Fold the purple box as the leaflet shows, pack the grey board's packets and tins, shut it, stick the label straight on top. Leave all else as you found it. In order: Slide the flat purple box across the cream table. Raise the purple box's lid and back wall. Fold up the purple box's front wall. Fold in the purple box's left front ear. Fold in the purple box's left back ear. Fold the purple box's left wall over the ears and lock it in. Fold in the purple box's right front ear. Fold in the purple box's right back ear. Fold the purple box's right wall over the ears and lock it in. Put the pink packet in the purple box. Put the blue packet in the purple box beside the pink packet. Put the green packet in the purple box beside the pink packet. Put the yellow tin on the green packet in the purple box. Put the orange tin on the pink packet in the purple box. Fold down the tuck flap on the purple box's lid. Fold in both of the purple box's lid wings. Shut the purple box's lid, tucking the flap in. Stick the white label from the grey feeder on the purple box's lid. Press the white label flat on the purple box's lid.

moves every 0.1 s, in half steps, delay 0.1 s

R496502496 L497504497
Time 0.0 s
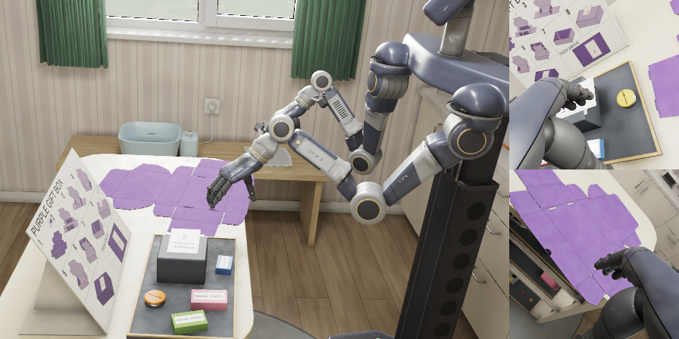C525 R538688701500600502404500472096t515488623i521606624m504606625r487607622l472604602e603697698 L499688596500600501596500527096t515512623i521394624m504394625r487393622l472396602e583681584

B501497500
B504488499
B508476499
B511465498
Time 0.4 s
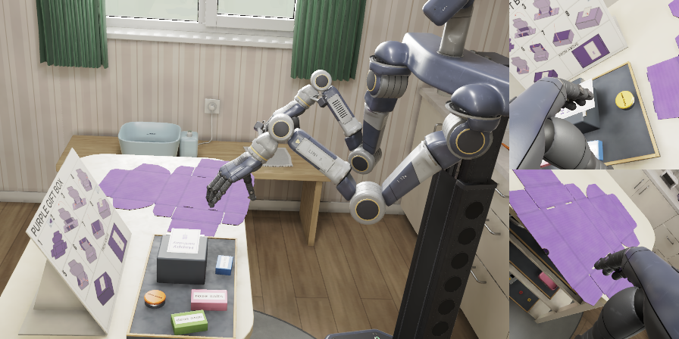C525 R537687702499600502404500472096t515488623i521606624m504606625r487607622l472604602e602697699 L498688598499600501596500527096t515512623i521394624m504394625r487393622l472396602e582681586

B514456498
B517449497
B518446497
B518445497
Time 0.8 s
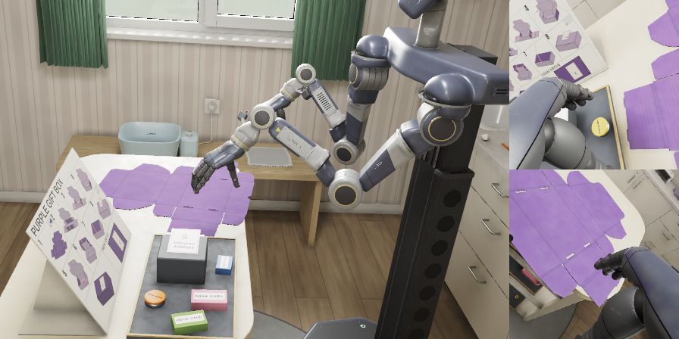C525 R525688722500600502404500473096t515488623i521606624m504606625r487607622l472604602e592697716 L485688618500600501597500526096t515512623i521394624m504394625r487393622l472396602e571681603

B517447497
B516451497
B516458496
B514467496
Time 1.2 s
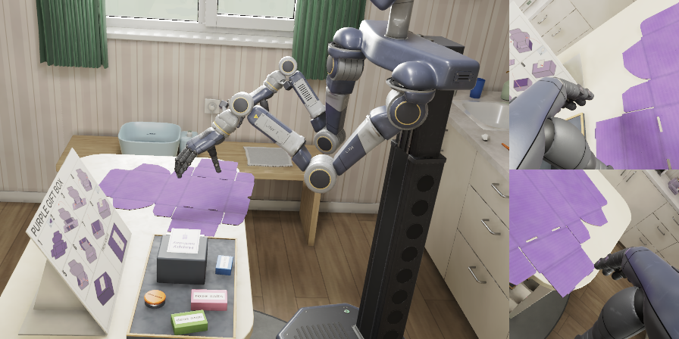C525 R511689745500600501404501474096t515488623i521606624m504606625r487607622l472604602e580697737 L471688641500600500597500525096t515512623i521394624m504394625r487393622l472396602e558682624

B509478498
B503489500
hold
hold
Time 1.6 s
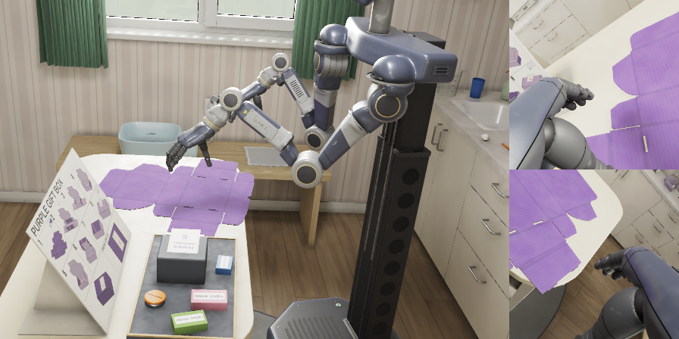C525 R507688751500600502403500474096t515488623i521606624m504606625r487607622l472604602e574698744 L466688647500600500597500525096t515512623i521394624m504394625r487393622l472396602e552683632

hold
hold
hold
hold
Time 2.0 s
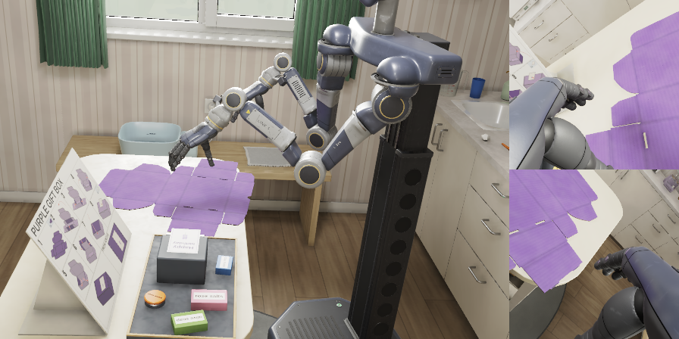C525 R508688751500600502403500474096t515488623i521606624m504606625r487607622l472604602e575698744 L467688647500600500597500525096t515512623i521394624m504394625r487393622l472396602e553683632

hold
hold
hold
R497502497
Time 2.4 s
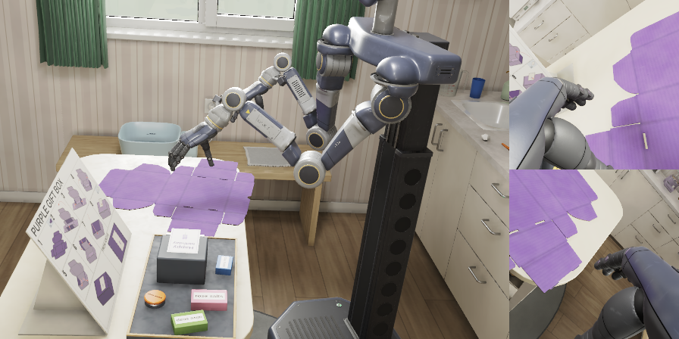C525 R508688751500600502403500474096t515488623i521606624m504606625r487607622l472604602e574698744 L467688647500600500597500525096t515512623i521394624m504394625r487393622l472396602e553683633

R497508497e503504506 L497510497e499504510
R499524496e504520504 L497524497e499518510
R497540494e503534503 L497540497e499532510
R496550496e504542496 L497550497e500540508
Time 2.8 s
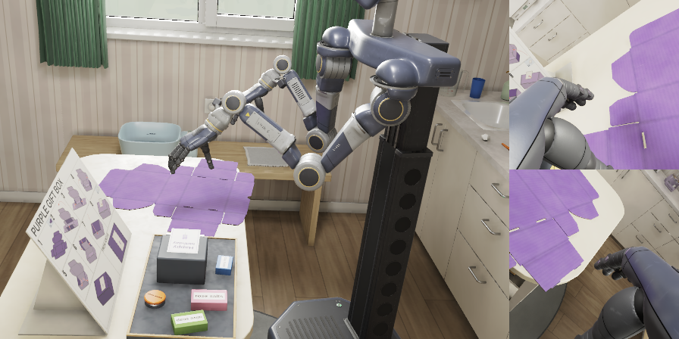C525 R508691751500600502403500474096t515488623i521606624m504606625r487607622l472604602e575700744 L467691647500600500597500525096t515512623i521394624m504394625r487393622l472396602e553685633

R497552497e506542492 L499552499e503542508
R497546497e506540500 L499548499e500538508
R497542497e503538506 L497542497e499536510
R497538497e500536511 L497538497e496534510
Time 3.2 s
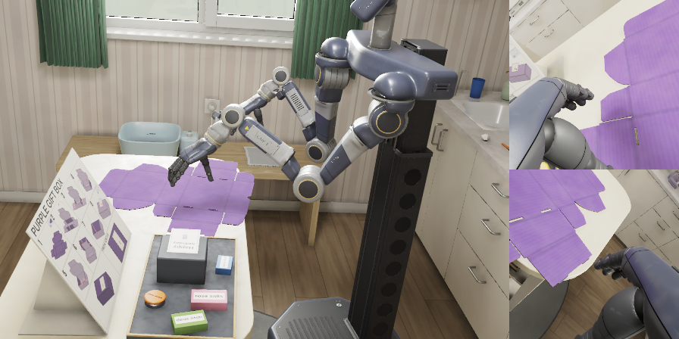C525 R508701751500600502403500474096t515488623i521606624m504606625r487607622l472604602e575709741 L467702647500600500597500525096t515512623i521394624m504394625r487393622l472396602e554694632

R499526496e497532528 L499526499e490530510
Re499516527 L497512497
hold
hold
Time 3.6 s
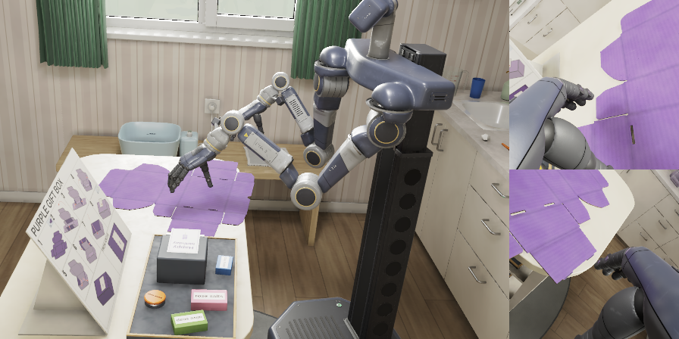C525 R508705751500600502403500474096t515488623i521606624m504606625r487607622l472604602e574716745 L467705647500600500597500525096t515512623i521394624m504394625r487393622l472396602e553701633

L500506497
hold
hold
Li499500500m500513500r500505501
Li496500500m500539491r500528499l501515506
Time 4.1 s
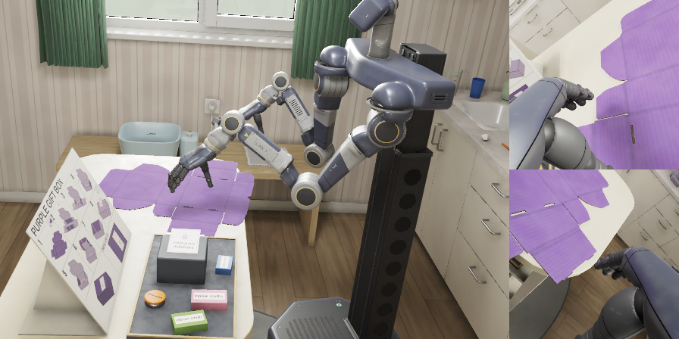C525 R508705751500600502403500474096t515488623i521606624m504606625r487607622l472604602e574716744 L467705647500600500597500525096t515512623i521394624m504394625r487393622l472396602e553701632

Li495500500m501556468r501560478l505546502
Li496500500m502544454r502557452l507562477
Lm502521461r505531448l505545454
Lm501505481l503516459
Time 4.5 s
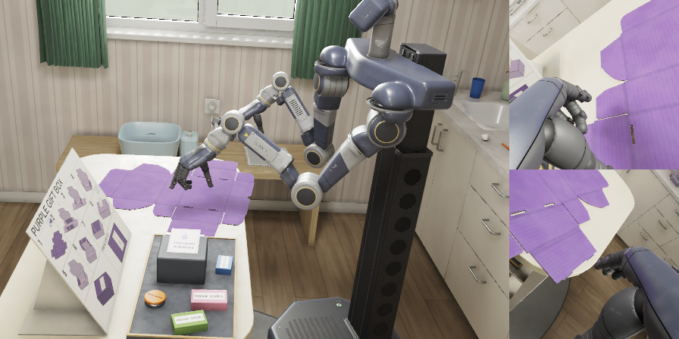C525 R508705751500600502403500474096t515488623i521606624m504606625r487607622l472604602e574716744 L467705647500600500597500525074t515512623i516395624m505452594r489454598l475445602e553701633

Lr500500490l501501482
Lr500500498l501499495
Lm500500499
Ri498500500m500487500r500495501 Ll500499497
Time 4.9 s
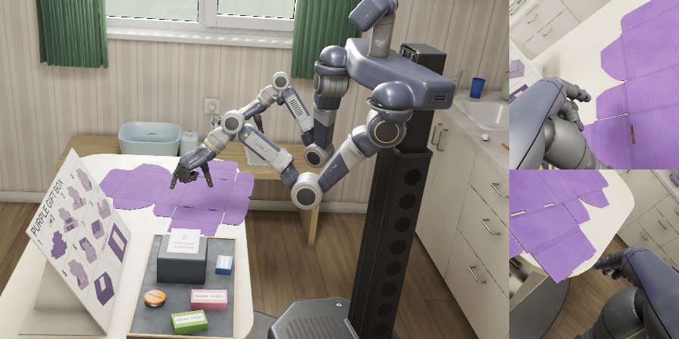C525 R508705751500600502403500474096t515488623i521606624m504606625r487607622l472604602e574716744 L467705647500600500597500525072t515512623i516395624m506457575r490460567l479461562e553701633

Ri496500500m500461491r500472499l501485506 Ll500500498
Ri495500500m501444468r501440477l505454502
Rm502456454r502443452l507438477
Ri498500500m502479461r505469449l506455454
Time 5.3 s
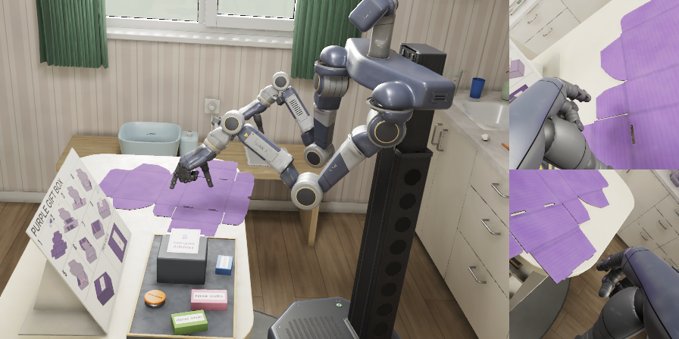C525 R508705751500600502403500474077t515488623i517605624m505554604r485556609l473569608e574716744 L467705647500600500597500525072t515512623i516395624m506457574r490460566l478461560e553701633

Rm501495481r502494470l504484459
Rr500500493
Rr500500498l501500497
R490504493500502500500t500506502i500494502m500500499r500500498l501500498 L497504494500502500500t500494501i499511501
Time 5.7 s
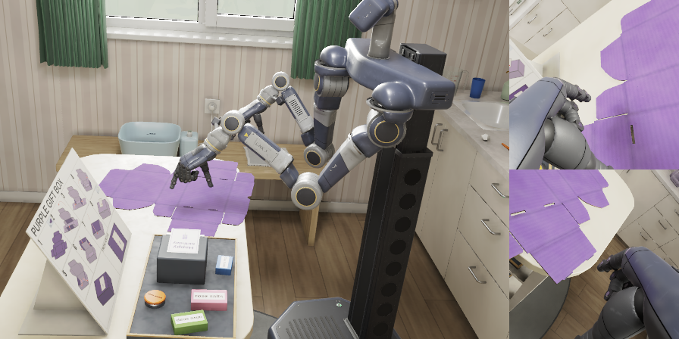C525 R508705751500600502403500474072t515488623i515605624m506543575r490540569l478539562e574716744 L467705647500600500597500525072t515512623i516395624m506457574r490460566l478461559e553701633

R475502483500506497500t500512501i500489501 L493502487500506497500t500488501i499517499
R462500476500510494500t500511501i500488501 L490500482501510496500t500488501i500515496
R458500475500510494500t500510499i500489496 L489500480500510494500t500489498i500513485
R458500475500510494500t500509495i500488488 L489502480500510494500t500489492i501512485
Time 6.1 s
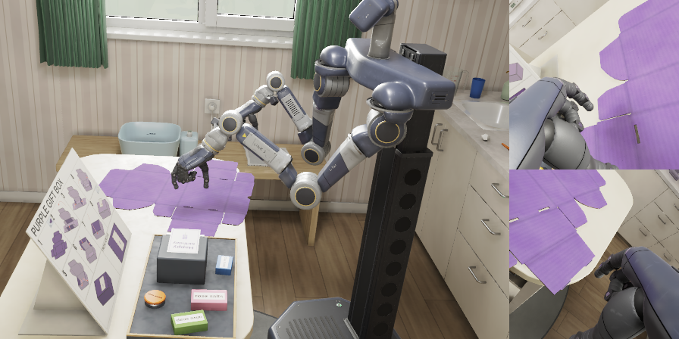C525 R503705748502600501402503479053t515500625i515593625m506544574r490540567l479539560e572714748 L466705645502600501598498520050t515500624i515414621m506457574r490460566l478461559e552700631

R459498473500512494500t500511488i501487483 L489500480500512494500t500487483i500503492
R460498475500512497500t501511484i501491487 L489500480500512494500t501490485i501503496
R460498475500510497500t500507489i500497494 L490500479501510496500t500495496
R459498473500510494500t500505493i500499499 L489502480501510496500t500494504i502510496m500500498r500500498l500499498
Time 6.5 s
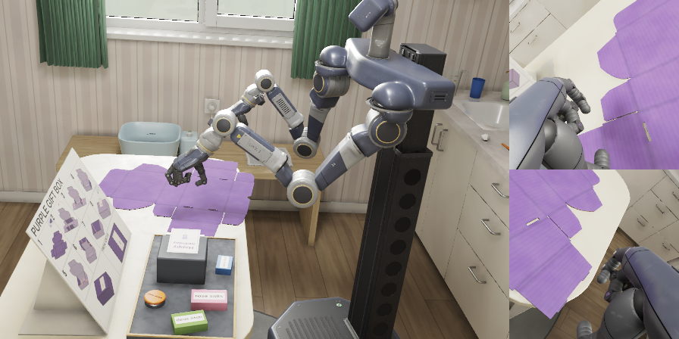C525 R494704743506600501401506488031t516514611i516577608m506544574r490540566l479539560e564711755 L464704641506600500599494511030t516485608i516422608m506457574r490460566l478461559e549698630

R458500475500510494500t499503498i500498499r500500499l500500499 L489506480500510494500t500498498i500501500m500499500r500500499l501500500
R459500476500512494500t500500499i500499500 L489506480500510494500t500494496i501505499m500500499r500500499l501500499
R460498475499512496500t500500499e469480520 L490506482501510493500t500501495i499496501m500500501r500500501l500500501
R460500475499510496500i500501500 L489506480500510494500l500500501
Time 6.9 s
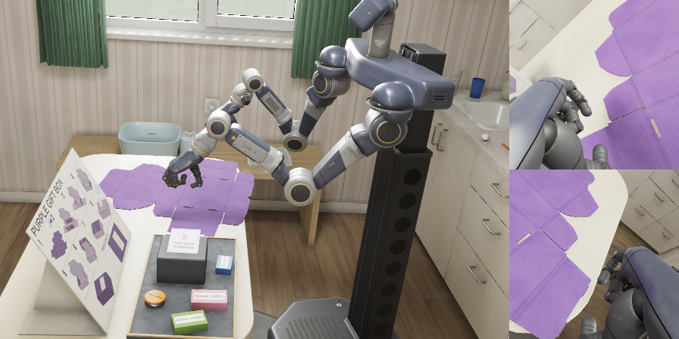C525 R485703738511599500401511496028t516517607i516576607m506544574r490540566l479539559e553707760 L462705637510599500599490503022t516480608i517428607m506456573r490460565l479461559e546695627

R459506476501510496500 L489506480501512496500t500503499
R459510476501510496500 L489512480501512496500
R462514476499510496500 L487518482500510494500
R463518477499510496500 L489524483500508494500
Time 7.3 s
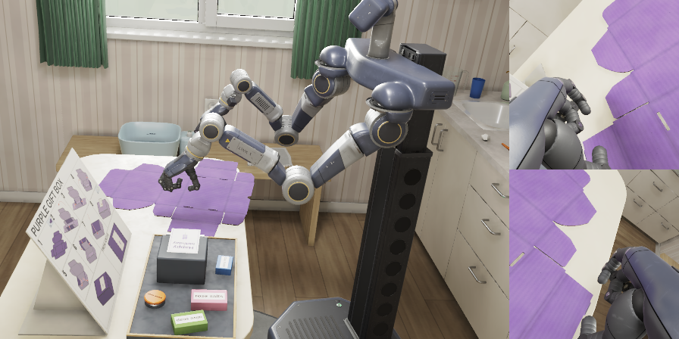C525 R478704733514599500401514503028t516517606i516576607m506544574r490540566l479539559e544702761 L461706634514599499599486496027t516482607i516424608m506456574r490460566l479461560e544693625

R466526480500508497500 L489530486500508497500
R472532486500506497500 L489532486500508497500
R479538487500504497500 L493536490
R484542490500504500500 L493536496
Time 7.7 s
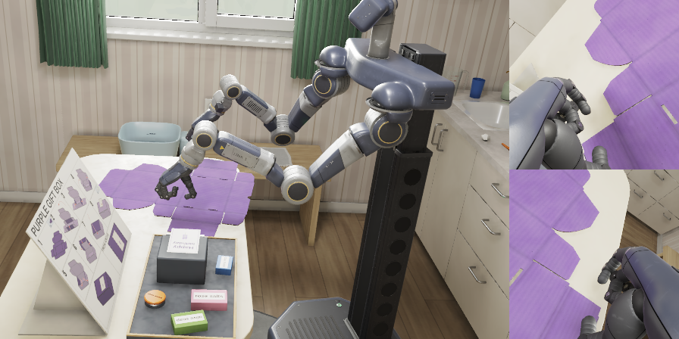C525 R470710730517599498402517510028t516517606i516576607m506544574r490540566l479539559e540701758 L459712630517598498598483489027t516482607i516424608m506456574r490460566l479461560e543692623

R489544494 L494538497
R494538497 L496532499
R497522497 L496518499
L497508497
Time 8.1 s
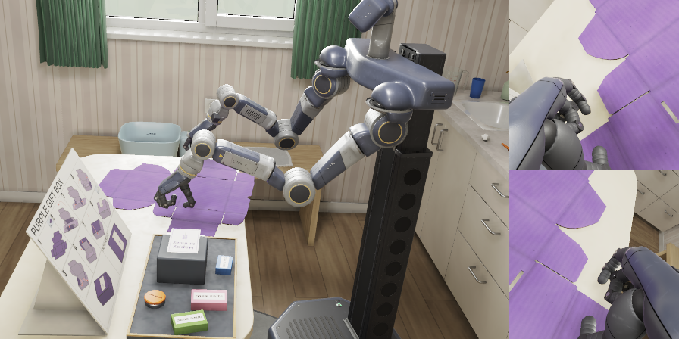C525 R469718729517599498402517511028t516517606i516576607m506544574r490540566l479539559e543704756 L458718630517599498598483489027t516482607i516424608m506456574r490460566l479461560e545693623

hold
hold
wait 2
R497504497 L496506499
R496504496 L494508497
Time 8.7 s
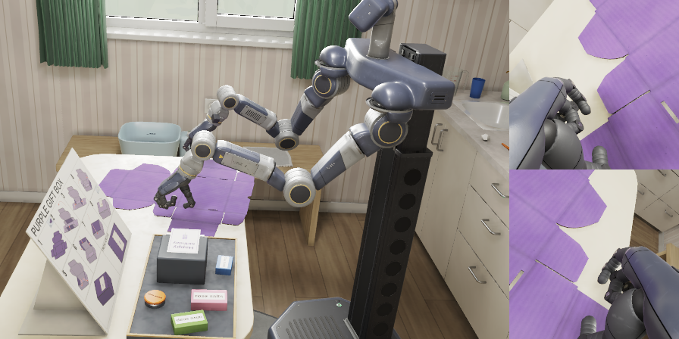C525 R469718729516599498402517511028t516517606i516576607m506544574r490540566l479539559e543705756 L458719630517599498598483489027t516482607i516424608m506456574r490460566l479461560e545694623

L496506496
hold
hold
hold
R497518497501498499500 L497516497
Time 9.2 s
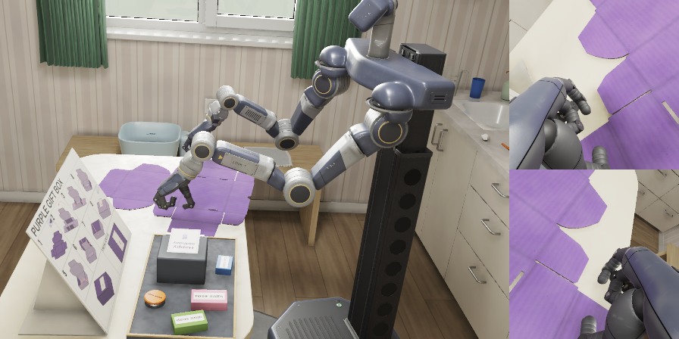C525 R468718729516599498402517511028t516517606i516576607m506544574r490540566l479539559e543705756 L458719630517599498598483489027t516482607i516424608m506456574r490460566l479461560e545694623

R499532496e523508506 L497530497
R499536496r500500501 L499534496
R497534497 L499532496
R497526497 L497524494
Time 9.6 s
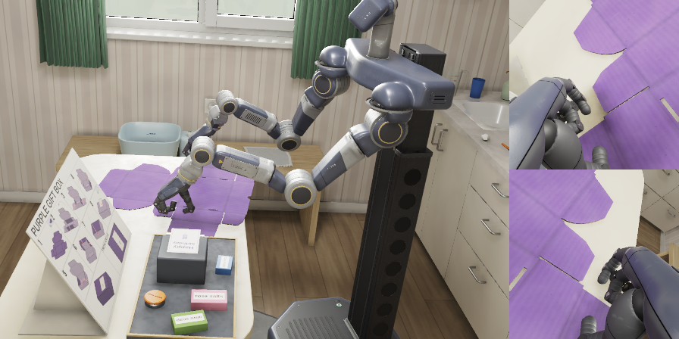C525 R469723728517599498402517510028t516517606i516576607m506544574r490540566l479539559e545706756 L458723630517598498598483489027t516482607i516424608m506456574r490460566l479461560e546695623

R497518497 L497518497
R497514497 L497516497
R499514496 L499516499
R499514496 L497516497
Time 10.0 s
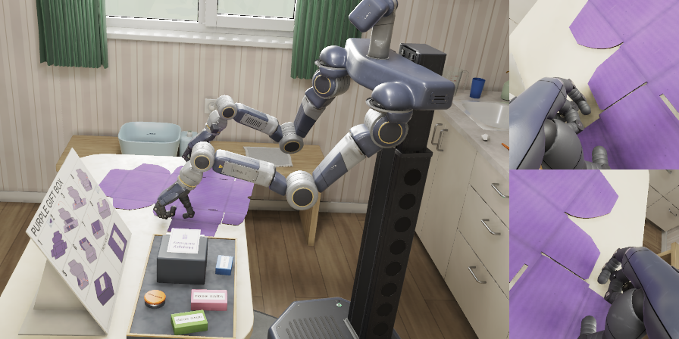C525 R468727728517599498402517510028t516517606i516576607m506544574r490540566l479539559e547707755 L458727630517599498598483489027t516482607i516424608m506456574r490460566l479461560e547696623

R499514499 L497514497
L497514497
Li500499501
Ri499501502 Li500498501
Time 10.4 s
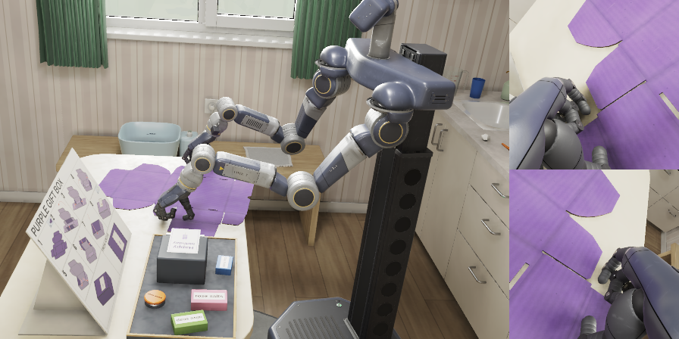C525 R468729728516599498402516510027t516517606i516576606m506544574r490540566l479539559e548708754 L458728630516599498598484489027t516482607i516425607m506456574r490460566l479461560e547696623

hold
R499510496 L501512499i499497502
R503508492 L504510501
R507508487i499501502 L508508506i499497502
R511506483 L513508510
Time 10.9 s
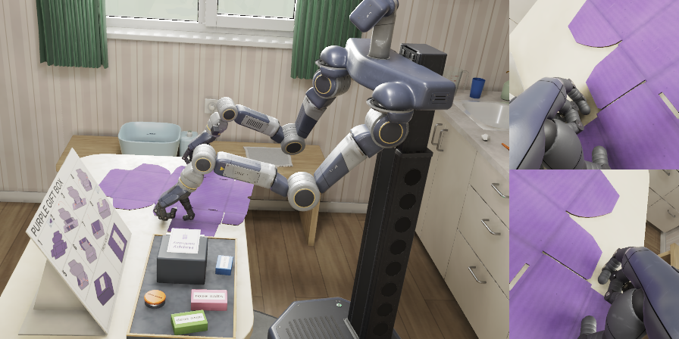C525 R468728728516599498402516511028t516517606i516576607m506544574r490540566l479539559e549708754 L458728630516599498598484490027t516482607i516424607m506456574r490460566l479461560e548697623

R511504483i499501502 L513506510
R510506490501498496500 L514506508
R508506500500496497500 L517508508500498497500
R511506511500494497500i500500501 L527508513500494497500
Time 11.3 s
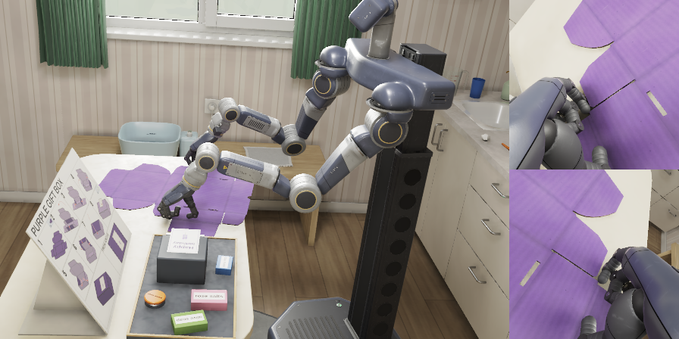C525 R471728726516599499402516510028t516517606i516577608m506544574r490540566l479539559e549709753 L461728632516599498598484489028t516482607i516422608m506456574r490460566l479461560e550699624

R513506518500494497500 L538508518500492497500i500501501
R516506521500492497500i500500501 L541508521500492497500i500502501
R514506523500492497500 L541508521500494497500
R514506523501492499500 L540510523500494497500
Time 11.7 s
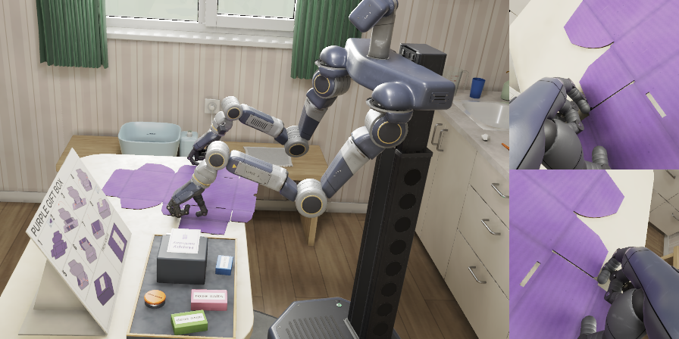C525 R473728729517599499402517506028t516517606i516577608m506544574r490540566l479539559e553710753 L467728635516599499599484494028t516482607i516422608m506456574r490460566l479461560e556703626

R514506523501492499500 L540508523500492497500i500501500
R513506521500492497500 L540508523500492497500i500501500
R511506523500494497500 L540508523500492497500
R511506525501494499500e527504507 L540508525500494497500
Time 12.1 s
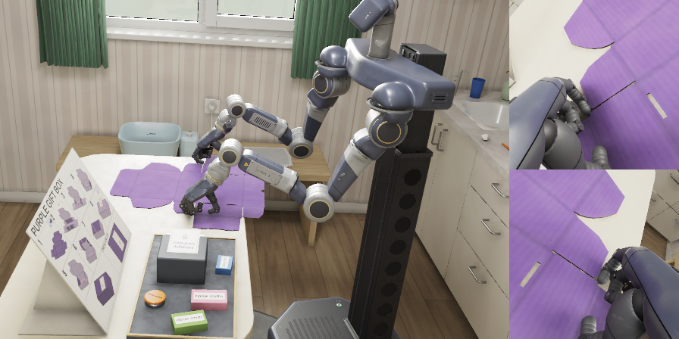C525 R476728735517599500401517500028t516517606i516576608m506544574r490540566l479539559e557711753 L476728640516599500599484500028t516482607i516423608m506456574r490460566l479461560e562708628

R511506523501492499500 L537508525500494497500
R508506517500494497500i499501500 L528508520501494499500
R506506511500496497500 L517506511
L508506506
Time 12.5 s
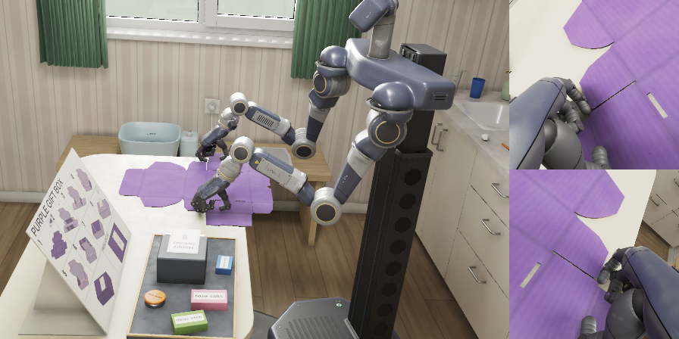C525 R479728740517599501402517494028t516517606i516576608m506544574r490540566l479539559e560711754 L485728646516599501599484506027t516482607i516424608m506456574r490460566l479461560e568711629

L503506500500500497500
hold
hold
R494496503 L496498493
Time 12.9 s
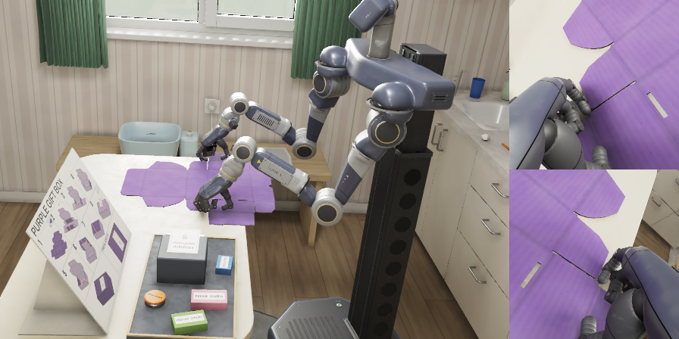C525 R480728741517599502402517493028t516517606i516576607m506544574r490540566l479539559e561711754 L486728647517599501598483506027t516482607i516424608m506456574r490460566l479461560e569711629

R490482504 L492484489
R489456503 L489458489
R487434501 L489434492i500500499
R486424500i500499500 L487424493
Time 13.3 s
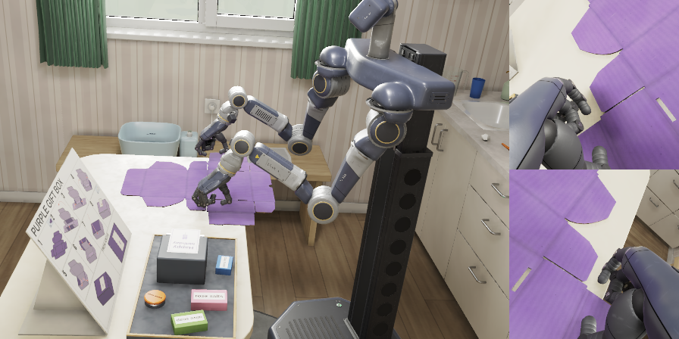C525 R478721742518598502402518493028t516517606i516577608m506543574r490540566l479539559e557709757 L485721646517599501598483506027t516482607i516424608m506456574r490460566l479461560e565709629

R489422500e458460542 L487424493
R489424500e459458541 L487424493
R487430501e463460534 L489430492
R490458499 L493460493
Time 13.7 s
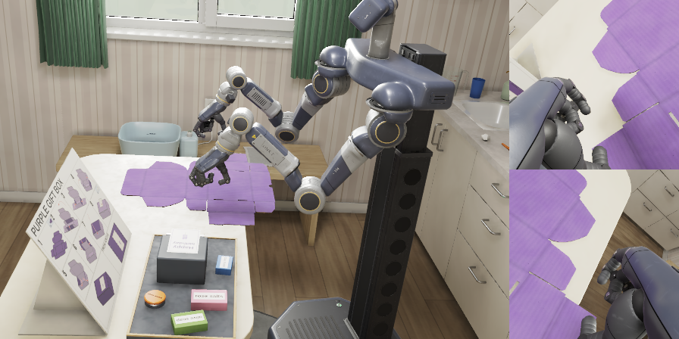C525 R476703743517598502402517493028t516517606i516576608m506543574r490540566l479539559e545701765 L482703645517599501598483506027t516482607i516424607m506456574r490460566l479461560e555703630

L496490496
hold
R499502499
hold
B499494504
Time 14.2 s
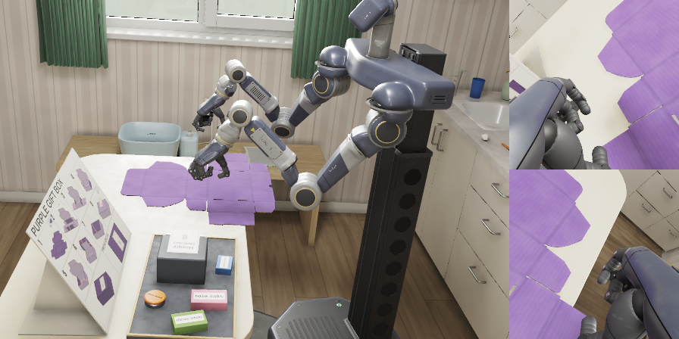C525 R475700743518598502402518493028t516517606i516576608m506544574r490540566l479539559e541697767 L482699644517598501598483506027t516482607i516424607m506456574r490460566l479461560e551700630

B496485511
R497504500 B494474519
B492465526
B490456532
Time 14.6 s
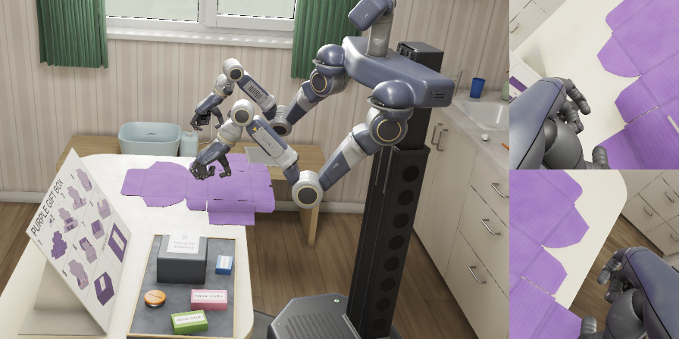C525 R473699745518598503402518489028t516517606i516576608m506544574r490540566l479539559e539697771 L483700647517598502598483510027t516482607i516424607m506456574r490460566l479461560e553700635

B489450536
B489446539
B489444541
B488444542
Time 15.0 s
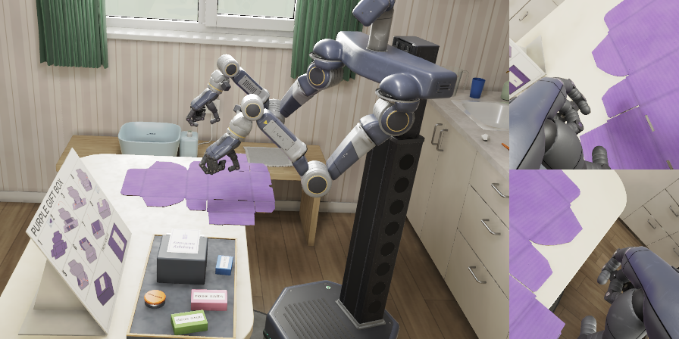C525 R467698753516599505404517478027t516517606i516576608m506543574r490540566l479539559e527697785 L489699656516599504596483521027t516482607i516424607m506456574r490460566l479461560e556699652

R484510501499500499500 B488446541
R497502497 B489450538
B490456534
B491464528
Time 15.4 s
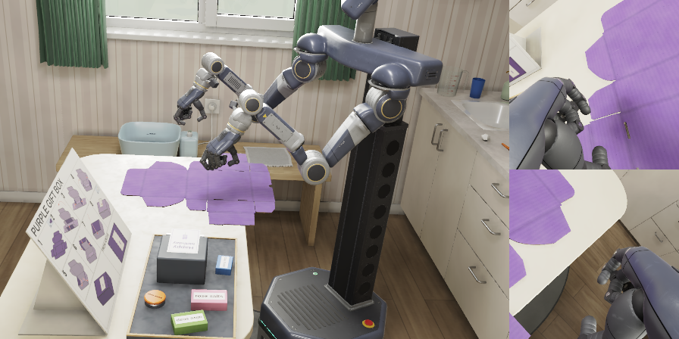C525 R455700760517598506408518466027t516517606i516576608m506543574r490540566l479539559e513696799 L489700666516598505593483533027t516482607i516424607m506456574r490460566l479461560e558698670

B493473521
B495483513
hold
hold
